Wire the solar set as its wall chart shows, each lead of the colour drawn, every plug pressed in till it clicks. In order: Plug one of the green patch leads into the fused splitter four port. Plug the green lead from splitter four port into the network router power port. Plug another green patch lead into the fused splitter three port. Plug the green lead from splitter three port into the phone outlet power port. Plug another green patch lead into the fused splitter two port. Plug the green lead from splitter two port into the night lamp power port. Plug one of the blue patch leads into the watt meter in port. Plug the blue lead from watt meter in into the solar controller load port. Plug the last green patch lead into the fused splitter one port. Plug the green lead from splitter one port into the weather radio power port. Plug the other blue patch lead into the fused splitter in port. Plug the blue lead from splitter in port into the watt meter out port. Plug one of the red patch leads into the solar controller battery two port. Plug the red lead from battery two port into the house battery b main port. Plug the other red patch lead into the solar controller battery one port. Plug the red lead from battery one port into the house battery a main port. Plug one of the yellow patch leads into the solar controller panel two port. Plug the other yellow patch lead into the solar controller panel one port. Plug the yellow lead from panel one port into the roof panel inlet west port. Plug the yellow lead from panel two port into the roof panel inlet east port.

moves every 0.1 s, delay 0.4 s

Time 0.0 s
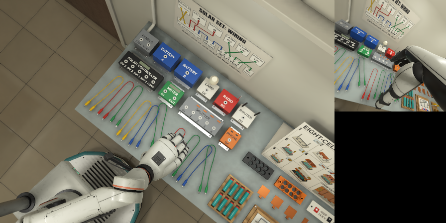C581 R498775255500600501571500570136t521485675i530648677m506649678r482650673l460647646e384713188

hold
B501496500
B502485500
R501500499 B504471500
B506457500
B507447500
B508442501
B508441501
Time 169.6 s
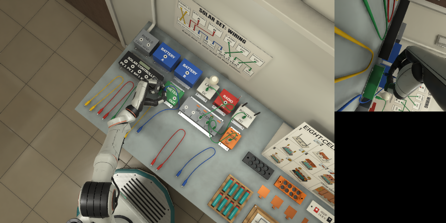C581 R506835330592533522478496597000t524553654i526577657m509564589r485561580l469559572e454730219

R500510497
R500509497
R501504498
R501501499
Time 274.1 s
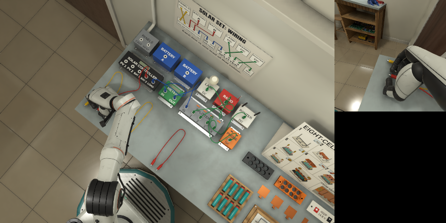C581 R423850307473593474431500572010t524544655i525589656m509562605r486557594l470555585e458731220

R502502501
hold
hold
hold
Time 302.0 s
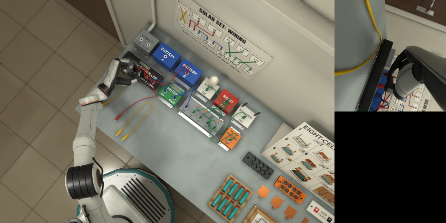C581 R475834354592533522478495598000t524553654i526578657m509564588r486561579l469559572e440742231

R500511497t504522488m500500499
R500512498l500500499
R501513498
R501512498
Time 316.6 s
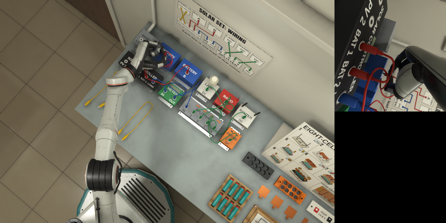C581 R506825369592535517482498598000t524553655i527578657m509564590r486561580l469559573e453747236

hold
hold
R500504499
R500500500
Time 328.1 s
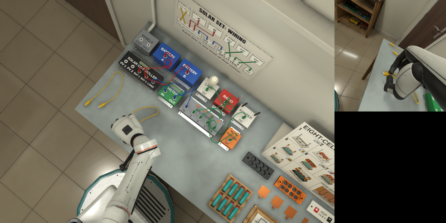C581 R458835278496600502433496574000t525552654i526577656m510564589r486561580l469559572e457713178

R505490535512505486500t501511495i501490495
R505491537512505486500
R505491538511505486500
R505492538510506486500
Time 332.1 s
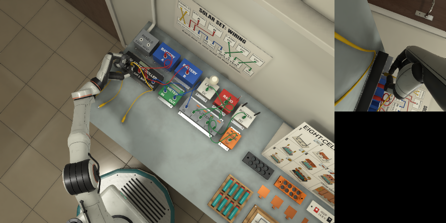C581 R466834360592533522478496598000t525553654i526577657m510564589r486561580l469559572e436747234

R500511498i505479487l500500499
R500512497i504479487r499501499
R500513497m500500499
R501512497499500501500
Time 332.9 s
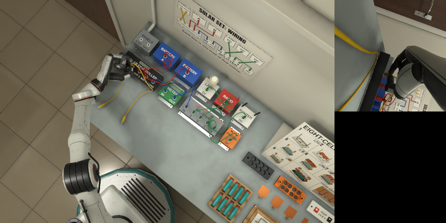C581 R466836360592533523478494597000t523554654i526577657m510564589r485561580l469559572e436748235

hold
R500500499
hold
Rt503516492i503484490
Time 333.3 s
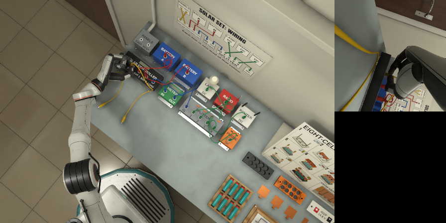C581 R466837360591534522478495597000t523554654i527577657m510564589r485561580l469559572e436748234

Rt501506497i501494497
Rt500499500i501500500
Ri500501500
R501501499t500498500i500502500
Rt501498500i500502500
Rt501494500i500507499m500499503r500499502l500499502
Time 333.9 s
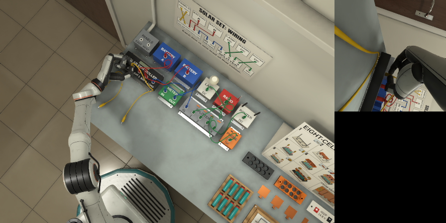C581 R466837360591534522478495597000t523553654i526577657m510564589r485561580l469559572e436748234

Rt501491500i499511499m500499508r500500505
Rt500494500i498508500m499499508r500499506l501497507
Rt501499500i499503500m499500509r500499504l501499504
Rt500501500m500499508r501496506l501498507
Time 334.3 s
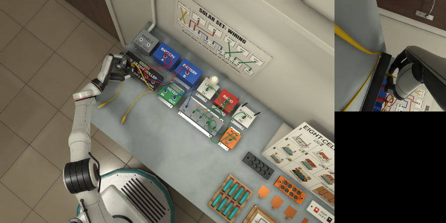C581 R467837360591534522478495597001t523550654i526580657m510564589r485561580l468559572e436748235

Rm500498506r501497505l501499506
Rm500500503r500498505l501498504
Rm500500502l501500502
R499498498r500500502
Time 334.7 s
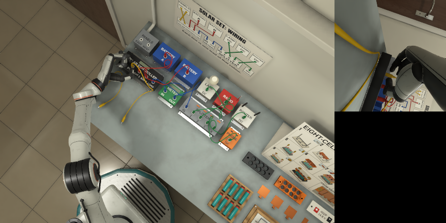C581 R467837360591534522478495597011t524544654i525589657m509563600r485560586l469557578e436748235

R497496498m500500501
R494493498r500500501
R492489497
R490485497
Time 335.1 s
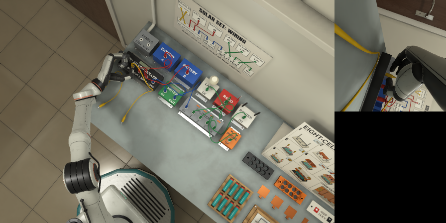C581 R467837360591534522478495597010t524544654i525589656m509561605r486557592l470555584e436748235

R493478496502499502500
R496473496503498505500
R497473495502495510500
R494478492501492513500
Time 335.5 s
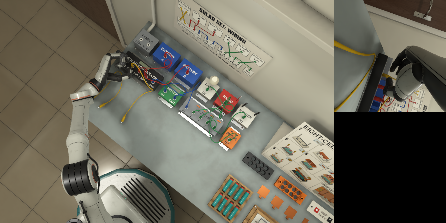C581 R464834359591534522478495597010t524544654i525589656m509561605r486557593l470555584e435747233

R491483488500491515500
R488488486498491515500
R487492485497490515500
R487495484497490516500
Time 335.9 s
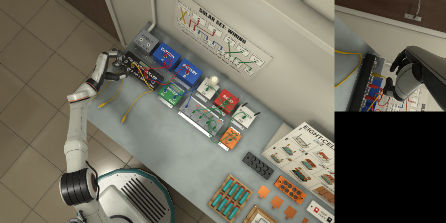C581 R461824358586542529473489596010t524544654i525589656m509561605r486557593l470555584e437739227

R487497484496491516500
R487498484496492516500
R486499485495492515500
R486500484494491515500
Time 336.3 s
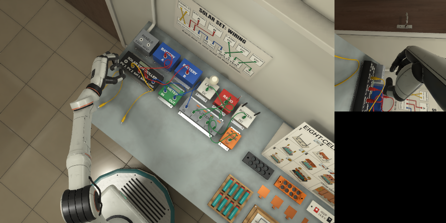C581 R455821353570560539462485591010t524544654i525589656m509561605r486557593l470555584e442728215

R486500484493491516500
R486501484493492515500
R486502486492493515500
R487503486491493515500
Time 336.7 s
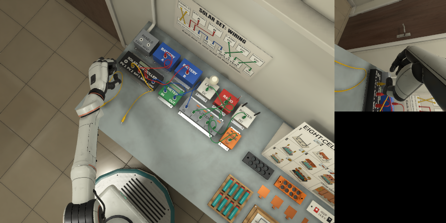C581 R447821347550575543454481587010t524544654i525589656m509561605r486557593l470555584e446722206

R487504486490492514500
R487504486490493513500
R486505487489493513500
R487506487488493513500
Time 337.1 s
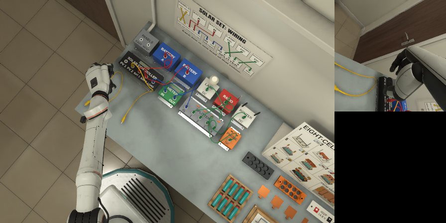C581 R440822340528588539448480583010t524544654i525589656m509561605r486557593l470555584e450720201

R487507488487493512500
R488507489487494511500
R488509490487494511500
R489510491487494511500
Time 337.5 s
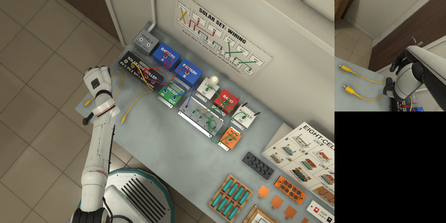C581 R432824334507596527443482580010t524544654i525589656m509561605r486557593l470555584e452720201

R491513493486495510500
R492515494485495509500
R493517495485495509500
R494518496485496509500
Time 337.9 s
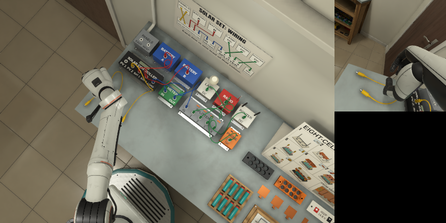C581 R426828329490599508438487577010t524544654i525589656m509561605r486557593l470555584e454723207

R495518496488497507500
R495516496491498504500
R496509497495499502500
hold
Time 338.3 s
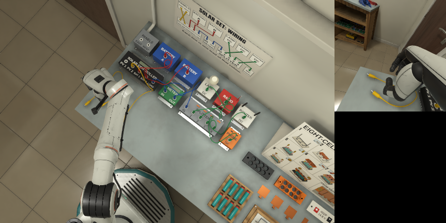C581 R421834325477596486433495574010t524544654i525589656m509561605r486557593l470555584e456730219

R500499499
hold
R499499498
R495501494
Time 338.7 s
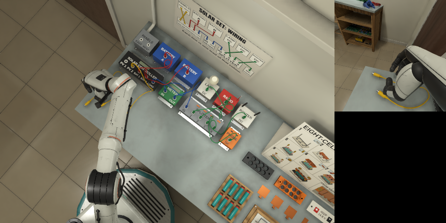C581 R419840324473593474431501572010t524544654i525589656m509561605r486557593l470555584e457737227

R490503490
R486506486
R485508485
R488512487
R492515491
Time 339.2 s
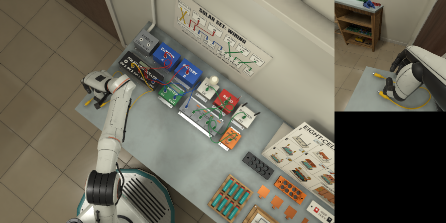C581 R418840322473593474431500572010t524544654i525589656m509561605r486557593l470555584e456737227

R496515495
R499512497
R500508498
R500505499
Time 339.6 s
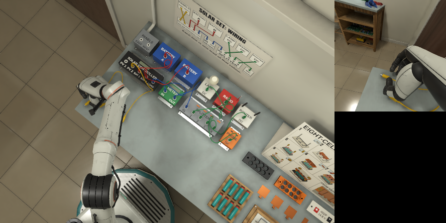C581 R412845317473593474431500572010t524544654i525589656m509561605r486557593l470555584e454735224

R500502499
hold
hold
Rt500504500i500496500
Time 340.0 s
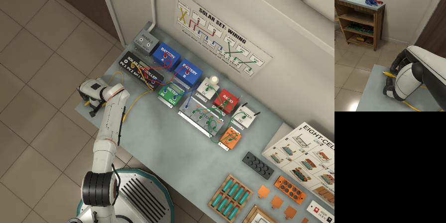C581 R412850316473593474431500572010t524544654i525589656m509561605r486557593l470555584e454736226

hold
Rt500504500i500496500
Ri500496500
Rt500502501i500496501
Rt500502501i501496501
Rt500503500i501495500
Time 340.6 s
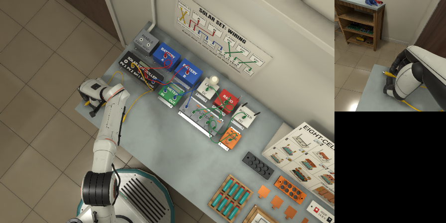C581 R412850316473593474431500572004t524548654i525586656m509561605r486557593l470555584e454736226

Rt500504500i501495500
Ri500498500
Rt500502499i500497498m500500499r500501499
Rt501506497i501493496m500500496r500501496l500501497
